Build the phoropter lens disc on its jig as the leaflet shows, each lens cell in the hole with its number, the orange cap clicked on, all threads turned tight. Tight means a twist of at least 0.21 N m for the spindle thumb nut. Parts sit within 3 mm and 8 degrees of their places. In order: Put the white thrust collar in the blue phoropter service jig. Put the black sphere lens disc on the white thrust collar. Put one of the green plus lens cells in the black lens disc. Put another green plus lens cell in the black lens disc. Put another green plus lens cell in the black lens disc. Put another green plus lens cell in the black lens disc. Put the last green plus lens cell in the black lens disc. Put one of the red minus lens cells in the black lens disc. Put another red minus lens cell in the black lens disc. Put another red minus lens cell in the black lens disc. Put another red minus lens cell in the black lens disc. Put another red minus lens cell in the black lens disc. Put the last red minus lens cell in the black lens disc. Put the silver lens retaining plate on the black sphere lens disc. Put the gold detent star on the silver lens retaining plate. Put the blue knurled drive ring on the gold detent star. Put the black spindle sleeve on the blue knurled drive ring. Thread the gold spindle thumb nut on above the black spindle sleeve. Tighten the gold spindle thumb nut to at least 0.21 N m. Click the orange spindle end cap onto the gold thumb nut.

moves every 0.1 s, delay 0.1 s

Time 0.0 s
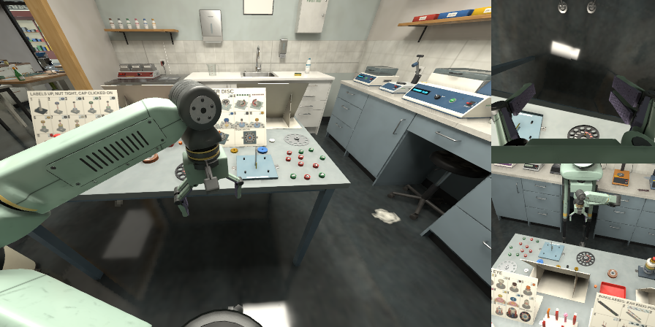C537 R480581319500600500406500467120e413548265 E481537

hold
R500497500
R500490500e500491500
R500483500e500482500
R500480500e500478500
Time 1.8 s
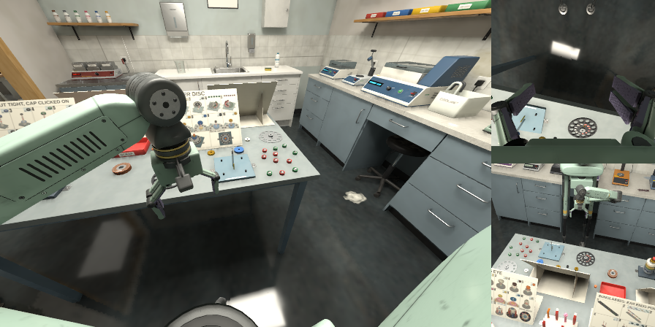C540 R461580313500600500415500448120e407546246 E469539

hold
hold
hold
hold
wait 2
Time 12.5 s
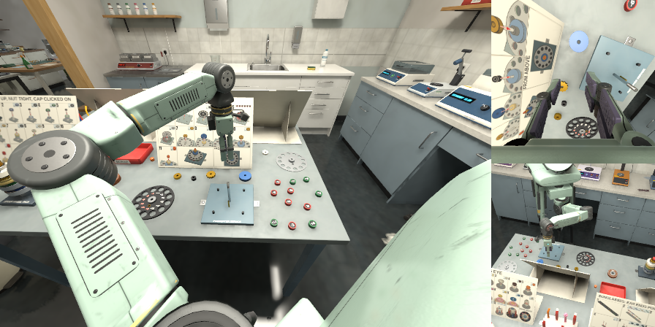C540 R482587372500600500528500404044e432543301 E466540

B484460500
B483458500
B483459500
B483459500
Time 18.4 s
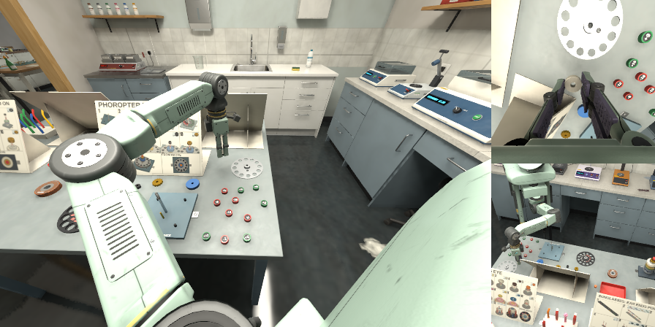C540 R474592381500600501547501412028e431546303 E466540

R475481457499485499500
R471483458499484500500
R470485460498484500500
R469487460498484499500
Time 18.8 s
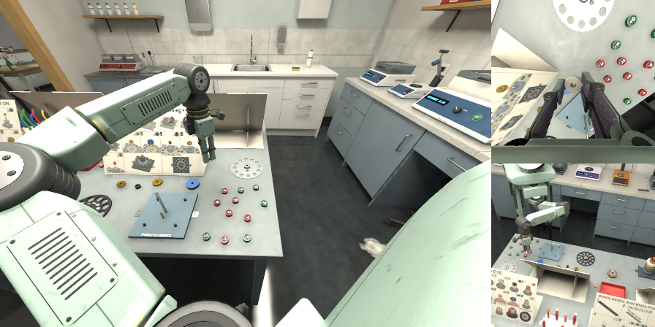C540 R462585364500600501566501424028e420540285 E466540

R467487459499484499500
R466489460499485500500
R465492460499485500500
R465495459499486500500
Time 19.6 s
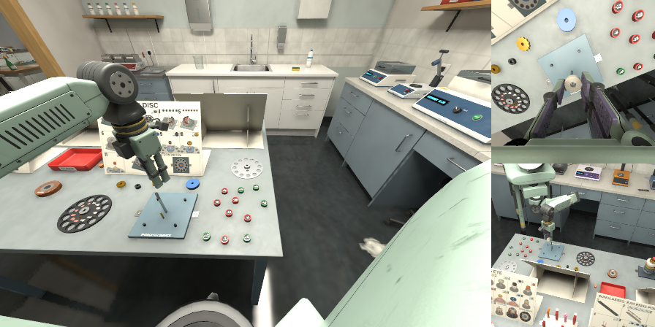C540 R434581329500600500590500456028e409540244 E466540

R488507484500497500500
R494505492
R498502498
hold
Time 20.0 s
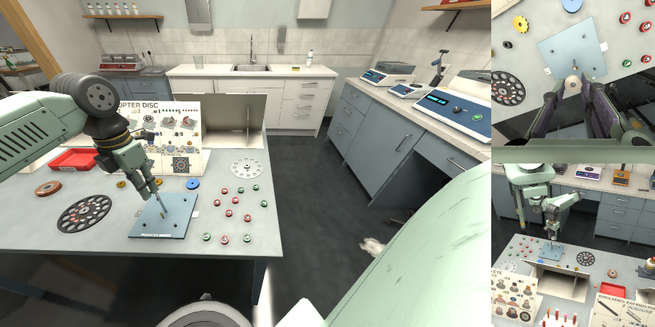C540 R431583325500600500591500458028e409541239 E466540

hold
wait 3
R504501506
R507503511
R507509511
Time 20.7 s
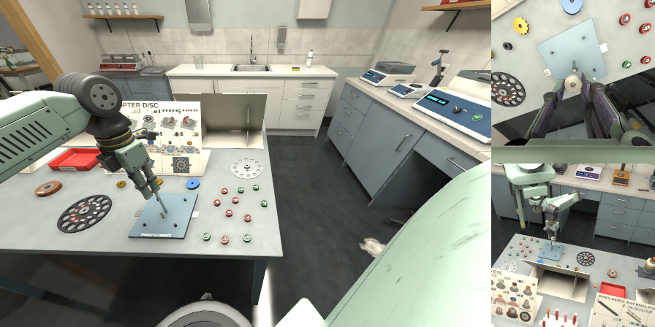C540 R433584327500600500591500458028e409541242 E466540

R504514507
R502514503
R501512501500500499500
R501514500
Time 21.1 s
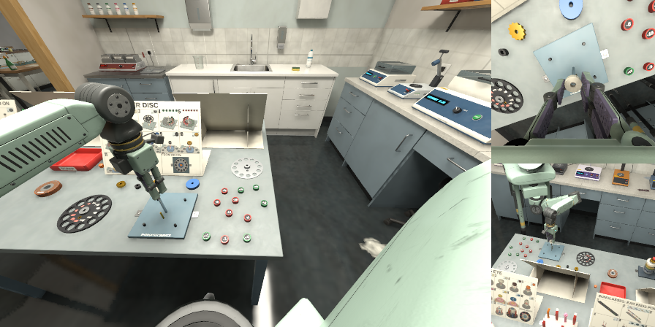C540 R434589329500600500591500458028e408543244 E466540

R500520500
R500531500
R500539500
R500540500
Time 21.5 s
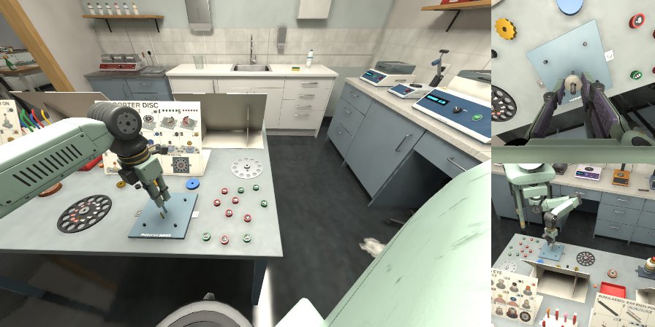C540 R434602329500600500591499458028e406548244 E466540

R500534500
R500525499
R500514500
R500506500
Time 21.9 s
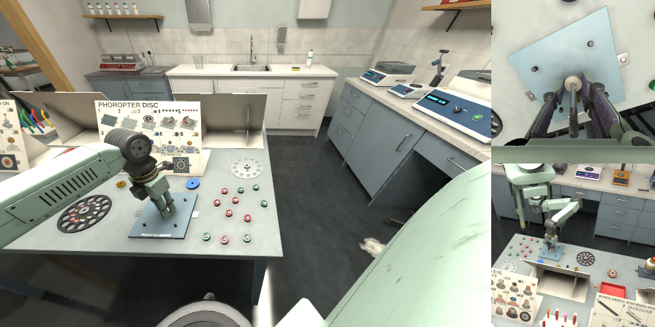C540 R434613329501600500591500458028e404553244 E466540

hold
hold
R500502500500500500512
hold
hold
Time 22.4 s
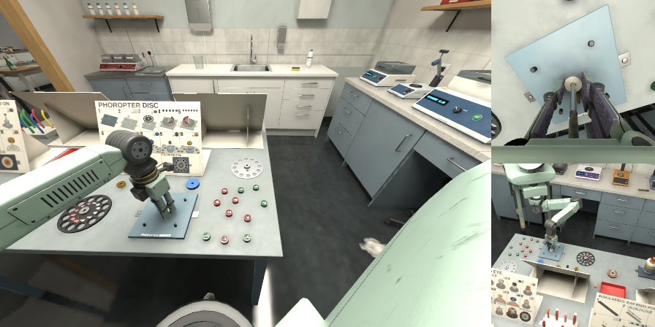C540 R434614329500600500591500458031e404554244 E466540

hold
hold
hold
R500495500
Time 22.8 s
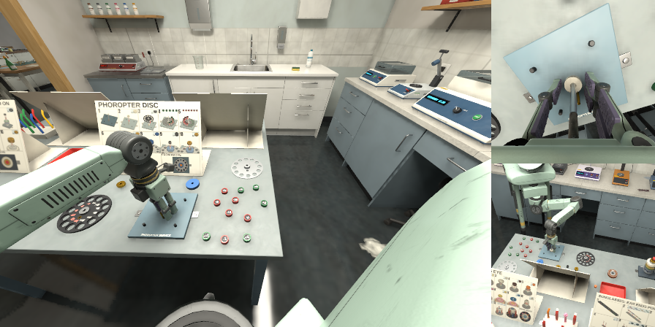C540 R434614329500600500591500458040e404553244 E466540

R500487500
R500475500
R500462500
R500454500
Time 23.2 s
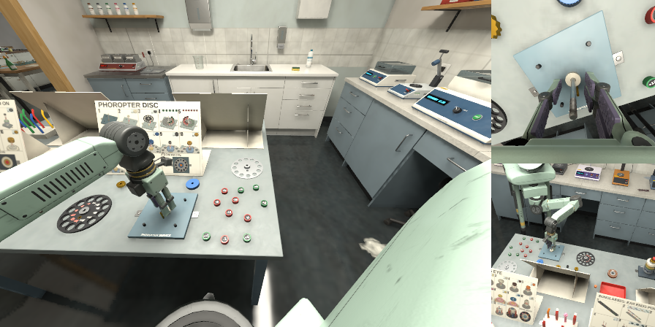C540 R434603329500600500591500458040e405549243 E466540

R500452500
R496459500
R488468501
R475480503
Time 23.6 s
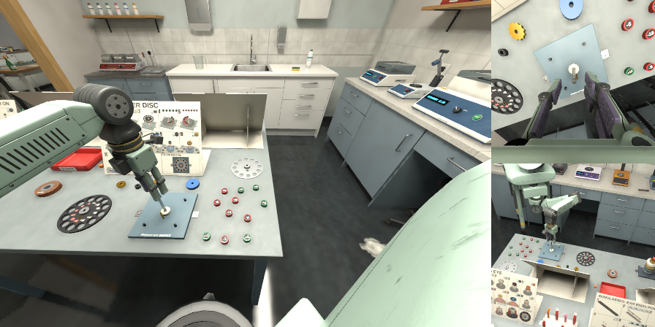C540 R432586329500600500591500458040e408542243 E466540

R460490504
R448497505499499500500
R443501505
R443505505500499501500
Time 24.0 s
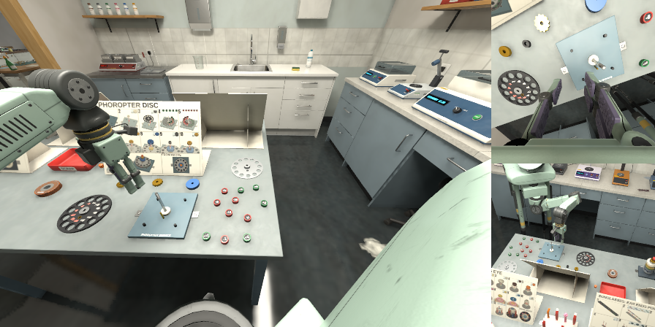C540 R412583331501600499591499459040e407544244 E466540

R443509504
R445514502500499501500
R448521500500498501500
R450527498
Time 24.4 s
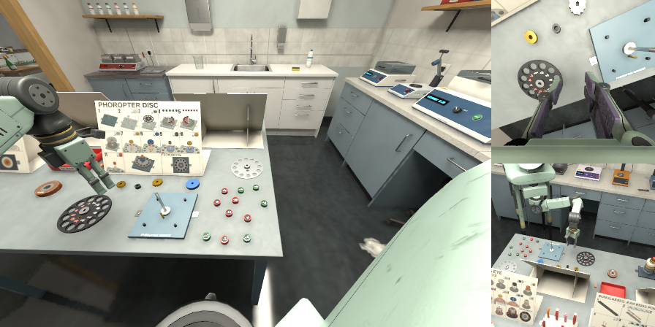C540 R388589332501600499592498461040e405549246 E466540

R450529497
R452530498
R458532499501499501500
R470529500
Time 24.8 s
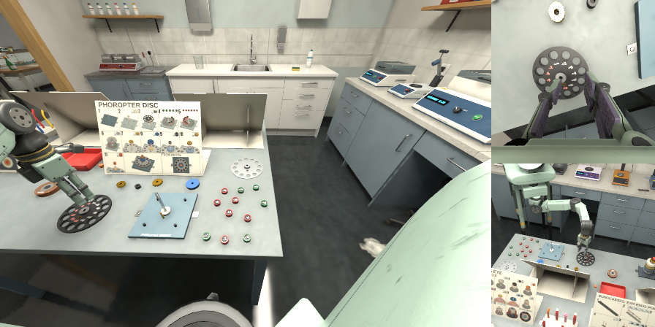C540 R368601331502600500592498462040e403557250 E466540

R483523499
R493514500
R498506500
R500501501500500501500
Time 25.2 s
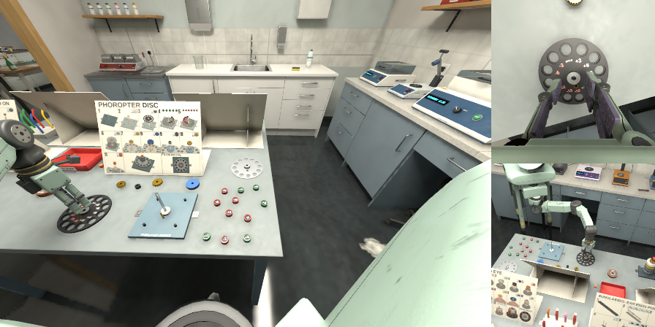C540 R363608331501600500592499462040e402560250 E466540

hold
hold
hold
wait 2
R501508499
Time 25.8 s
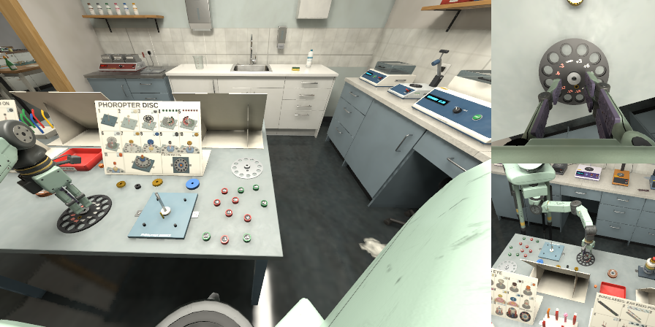C540 R363608331500600500592500462040e402560250 E466540

R501515499
R501517499
R500515500
R500509500
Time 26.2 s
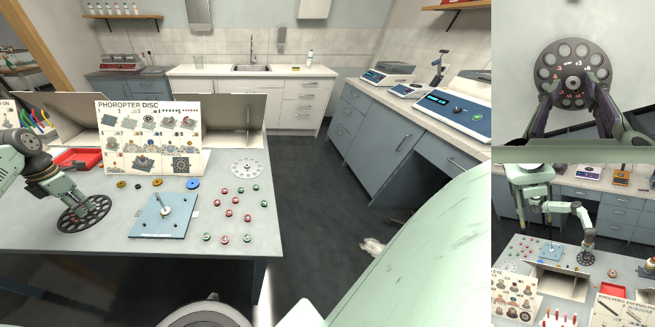C540 R364614331500600500592500462040e402563249 E466540

R500503500
hold
R500500500500500500460
hold
hold
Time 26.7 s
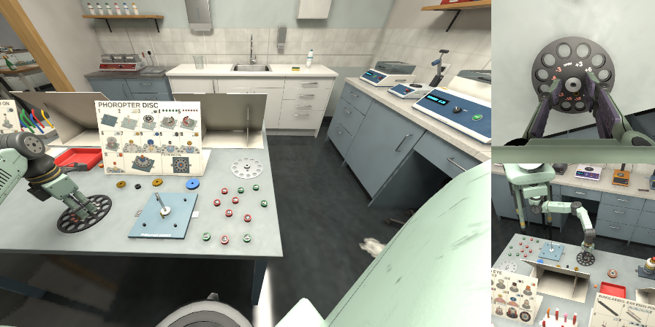C540 R364615331500600500592500462037e402564249 E466540

hold
hold
hold
hold
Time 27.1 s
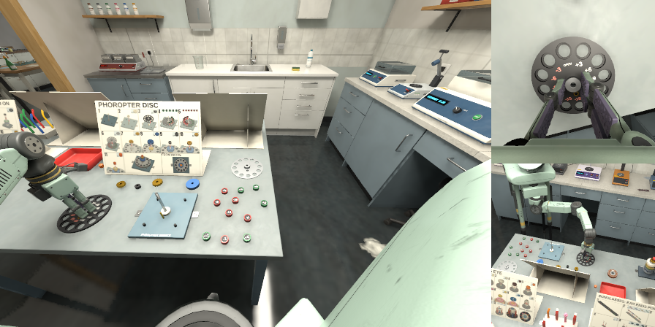C540 R364615331500600500592500462026e402564249 E466540

hold
R501492500
R504482500
R516470501500498500500
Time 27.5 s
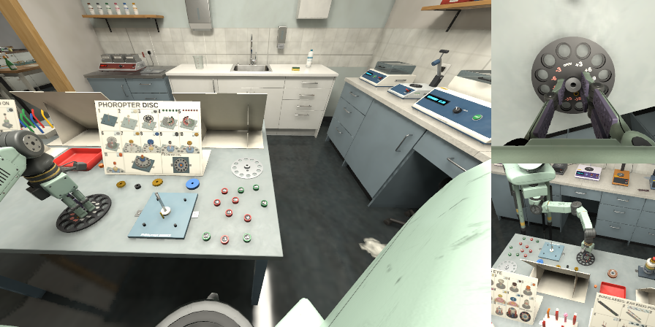C540 R365612331500600500592500462026e402562249 E466540

R529463503500497500500
R540462505500496500500
R545466506500495500500
R547469507500495499500
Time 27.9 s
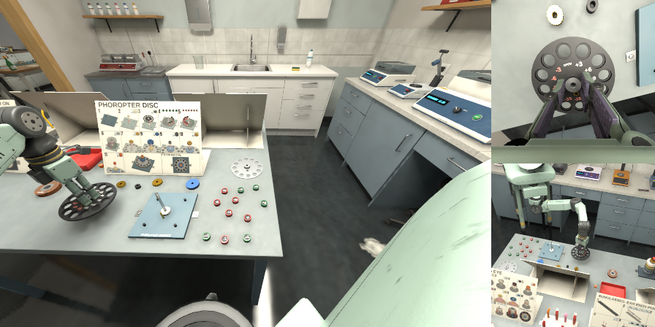C540 R380597332499600500595501467026e404553247 E466540

R548471509500496499500
R548474510
R544477509499499499500
R532483507
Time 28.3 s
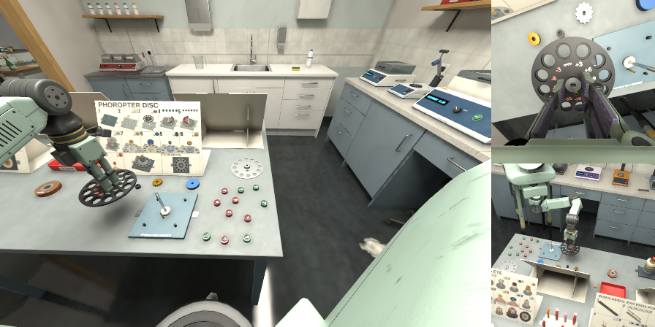C540 R400585336500600500596500471026e407546249 E466540

R521489505
R509494502
hold
R500500500
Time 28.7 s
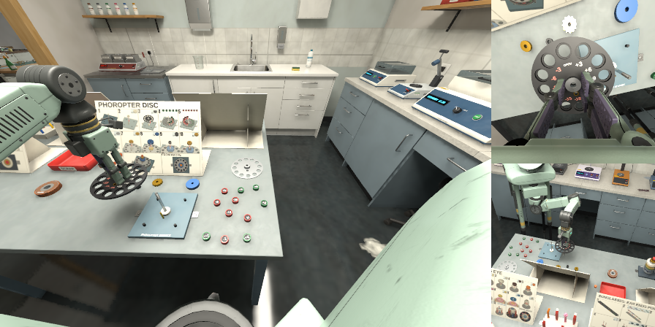C540 R405582337500600500596500471026e408544250 E466540

hold
hold
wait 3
R507500498
R516499495
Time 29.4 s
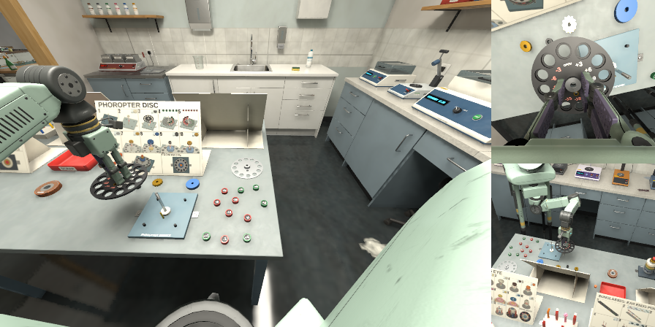C540 R407583337500600500596499471026e408544250 E466540

R528499491
R538499488500499500500
R543499488
R543500487
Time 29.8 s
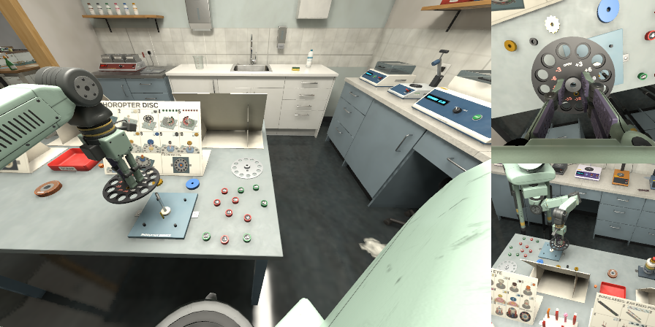C540 R421583333499600500596501472026e408541245 E466540

R537503489
R529507491
R516510495
R506513498
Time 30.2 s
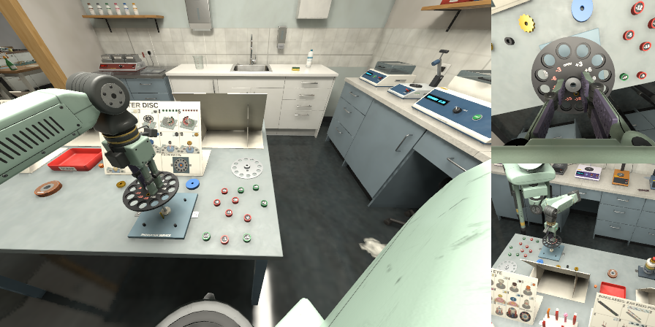C540 R434585329500600500596500472026e409540244 E466540

R500511501
R500508501
R500504500
hold
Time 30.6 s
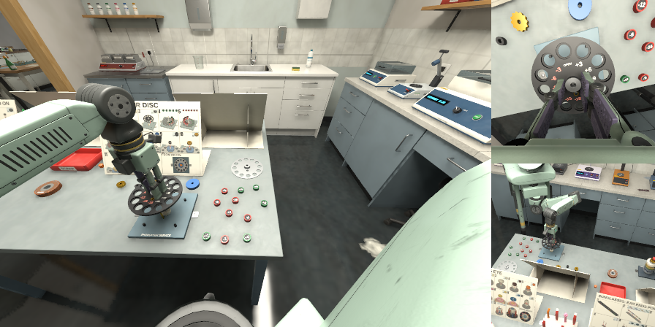C540 R434589329500600500596500472026e408542244 E466540

hold
hold
R500506500
R500515500
R500525500
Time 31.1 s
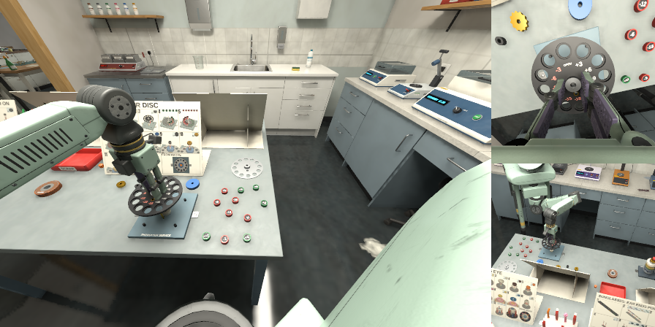C540 R434591329500600500596500472026e407543244 E466540

R500531500
R500528500
R500520500
R500514500
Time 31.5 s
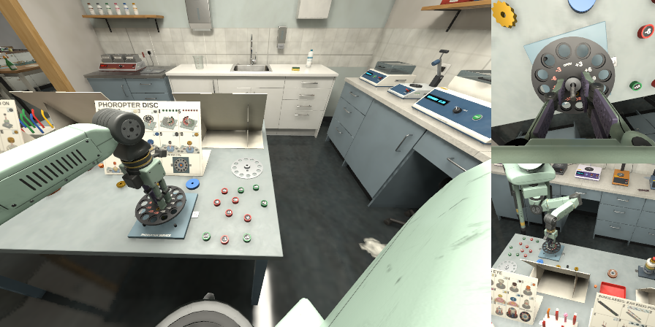C540 R434603329500600500596500472026e406548243 E466540

R501513499
R500512500
R500512500
R500508500
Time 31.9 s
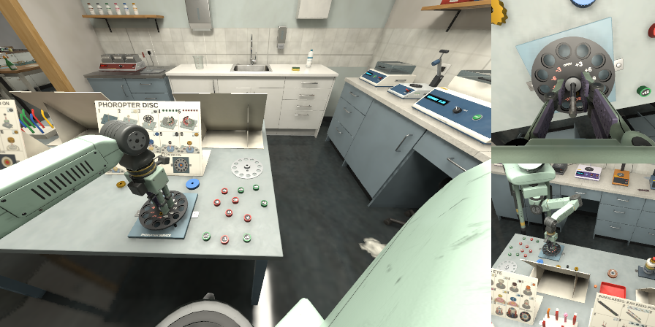C540 R434609329500600500596500472026e405551244 E466540

hold
hold
R500501500500500500511
hold
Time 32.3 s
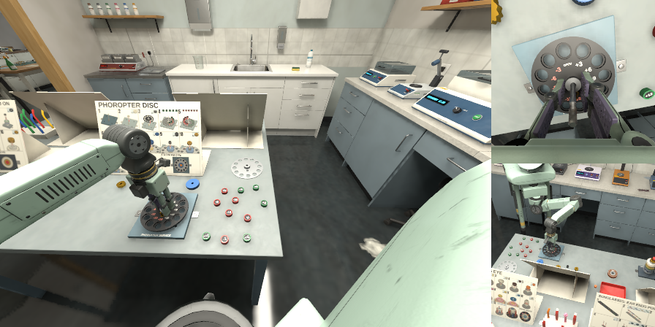C540 R434610329500600500596500472027e405551244 E466540

hold
hold
hold
hold
R500497500
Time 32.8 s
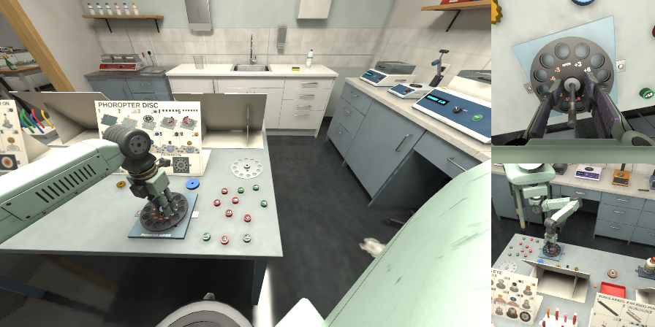C540 R434610329500600500596500472037e405551244 E466540

R500489500
R500476500
R500463500
R500456500
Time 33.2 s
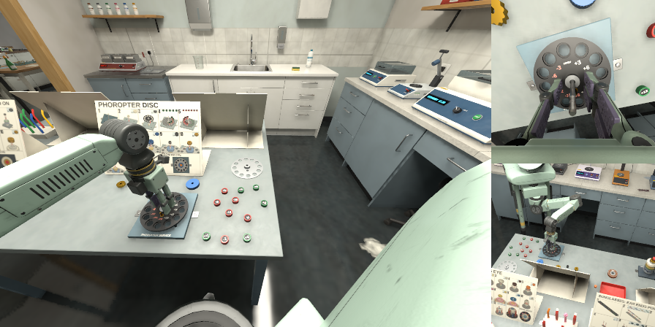C540 R434603329500600500596500472037e406547243 E466540

R500457500
R505462503500499500500
R515472508500497500500
R528483513500495500500e503497527
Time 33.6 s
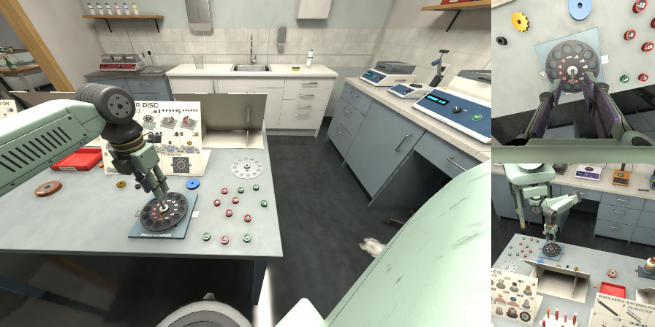C540 R436585330500600500596500473037e410539246 E466540

R539493518500493500500e503500535
R545500521500491500500e505501540
R546505521500489500500e506503541
R547512520500488500500e508503540
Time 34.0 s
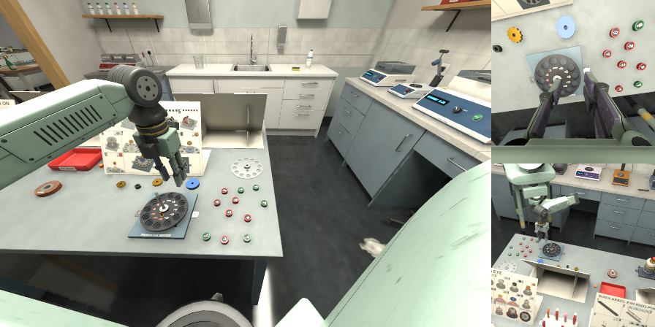C540 R453583338500600500599500485037e411540262 E466540

R544520517500488500500e507510539
R544524516500488499500e508511538
R544525516500488499500e512507537
R543524516501488500500e513514540
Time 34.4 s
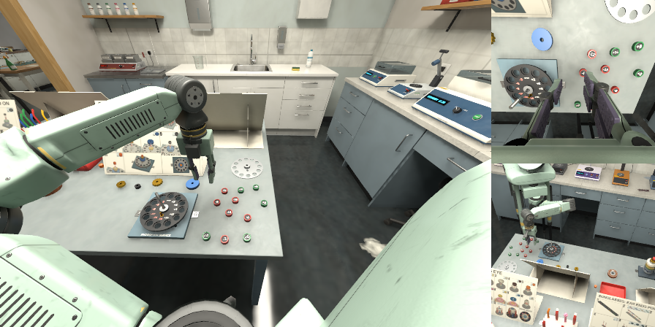C540 R472591345500600499600500503037e416543279 E466540

R543525516501489500500e514517540
R539527515501491499500
R535528513501492499500
R526525509500494500500
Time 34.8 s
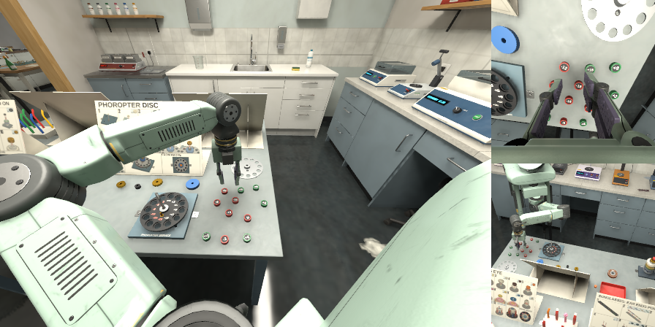C540 R490603352500600500598500518037e423548295 E466540

R515520506500496500500
R506512502
R501504500
hold
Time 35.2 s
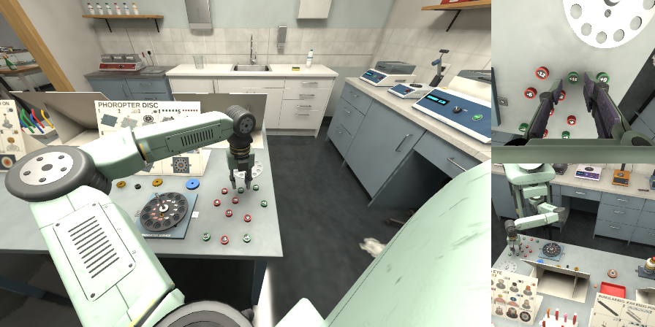C540 R496610354500600499597501523037e425549298 E466540

hold
R500500500
hold
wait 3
R500506501
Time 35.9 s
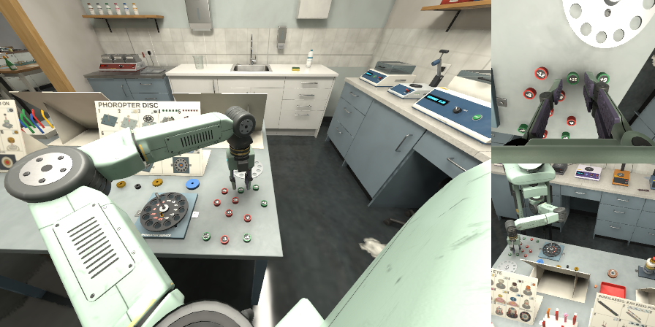C540 R496610354500600500597500523037e425549298 E466540

R499512501
R500514500
R500511500
R500506500
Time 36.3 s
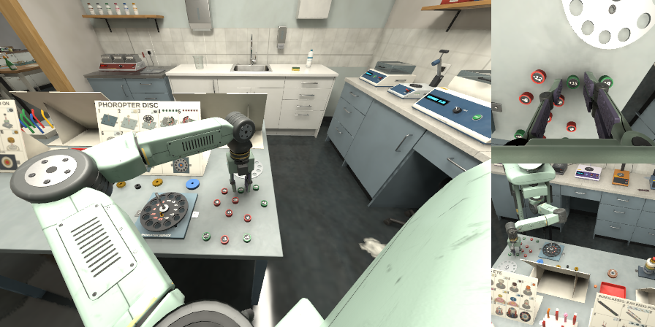C540 R496615354500600500597500523037e425552299 E466540

R500502500
hold
R500500500500500500462
hold
hold
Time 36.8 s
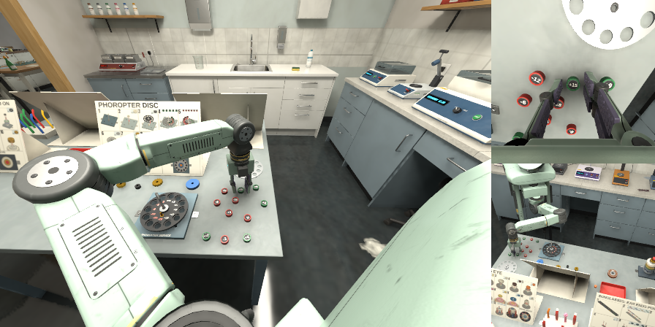C540 R496616354500600500597500523034e425552299 E466540

hold
hold
hold
hold
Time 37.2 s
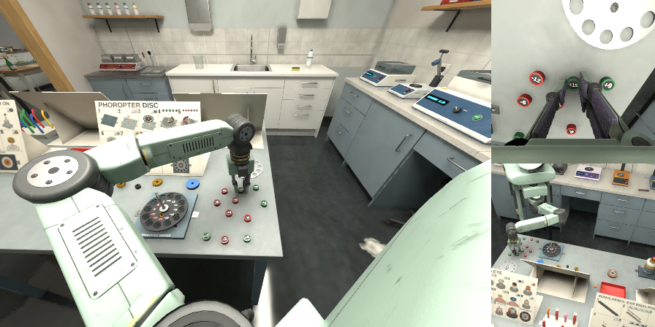C540 R496616354500600500597500523022e425552299 E466540

hold
R499493500500501500500
R498485499500502500500
R491475494500507500500
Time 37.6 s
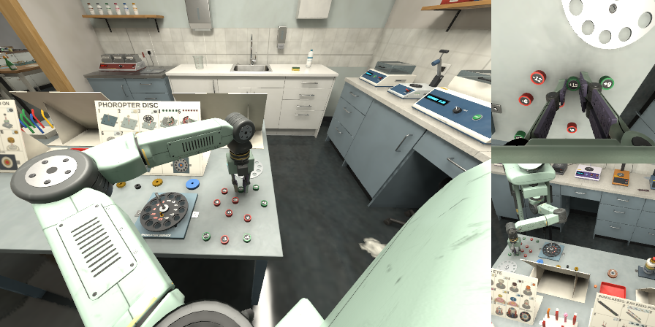C540 R496613354500600500598500522022e425550298 E466540

R482469489500513500500
R474471485500517500500
R469475482500520500500
R467480480499522500500
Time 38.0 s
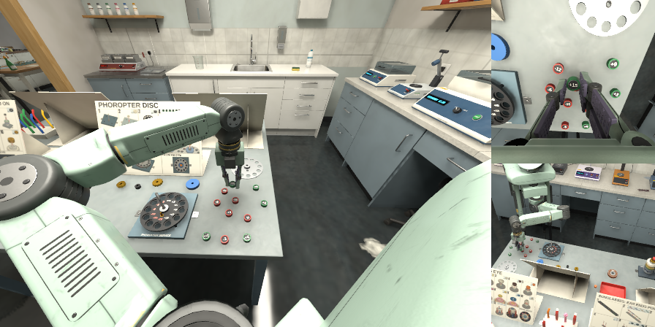C540 R485600348500600501600500498022e418548288 E466540

R467483479499523500500
R467485479499524501500
R466487479499525501500
R467491477499525500500e485505465
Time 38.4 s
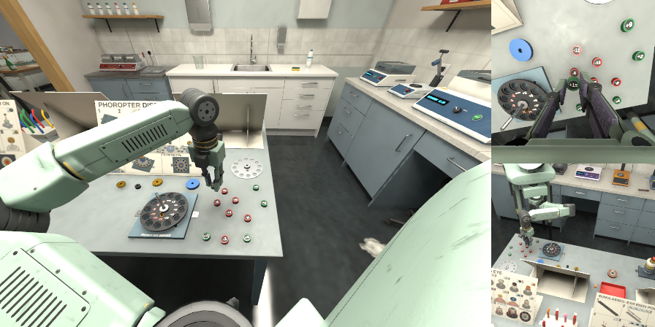C540 R471593339500600500593500463022e410552275 E466540

R466495476499525500500e487501461
R466497475500524501500e490498458
R466501475500524501500e492499457
R466505476499523500500e494498455
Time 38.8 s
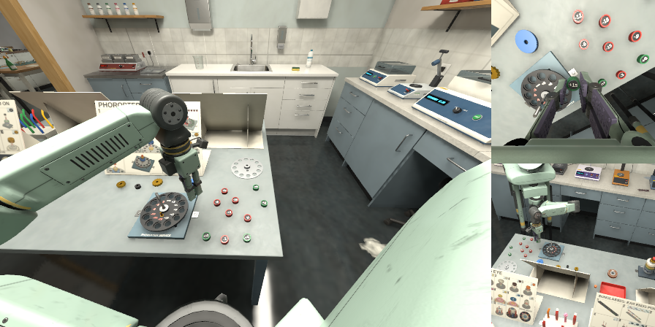C540 R456592328500600501573501432022e405552256 E466540

R466508476499521500500e495504457
R467512476500518500500e498504458
R472516480500515500500e499506464
R482516487499510500500
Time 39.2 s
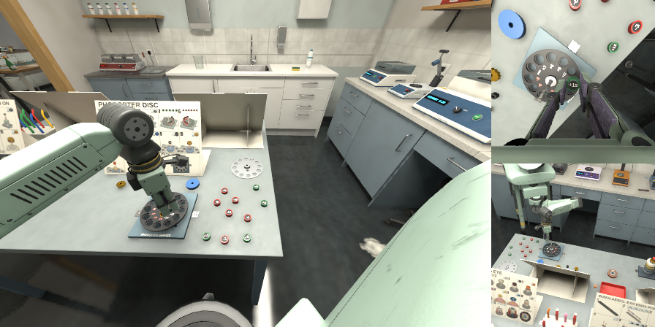C540 R443597319501600501552500415022e404554238 E466540

R492513494499506501500
R497507498
hold
hold
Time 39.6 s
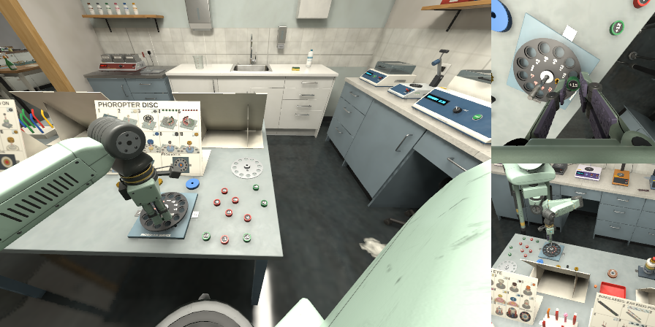C540 R440600317500600500548500412022e404556236 E466540

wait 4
R500507501
R501515501
R501519500
R500518500
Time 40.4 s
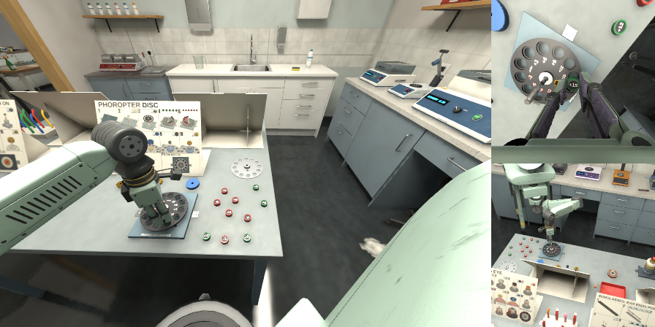C540 R441605317500600499548500412022e403558236 E466540

R500514500
R500509500
R500504500
hold
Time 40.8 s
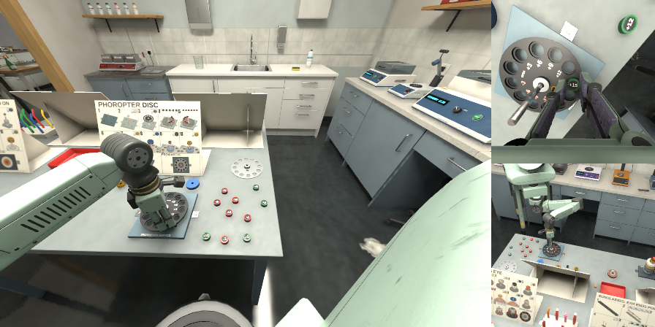C540 R441610317500600500548500412022e403560236 E466540

hold
R500502500500500500510
R500502500500500500508
hold
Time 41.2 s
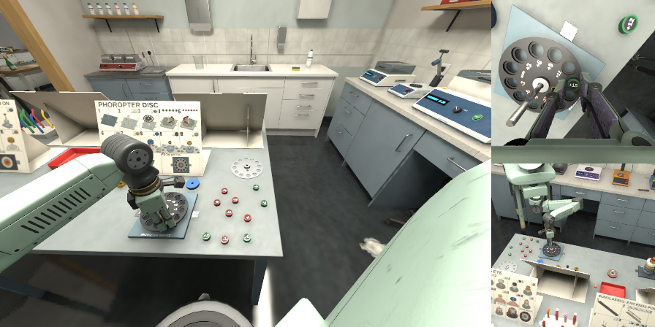C540 R441610317500600500548500412027e403560236 E466540

hold
R500497500500500500508
R500489500
R502481501
